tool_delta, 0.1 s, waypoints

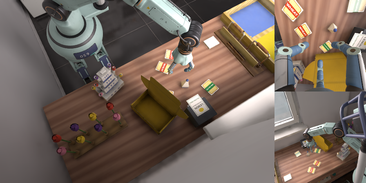R 178 820 444, -3 100 -1, 15 0 -99, 70, tips 0 -43 147, 37 21 147, -37 21 147. Base. Camera 1007, -3 93 36, 100 3 0

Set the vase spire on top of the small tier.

R552530531501503514501t500500500i501499500m500500500 B500500500
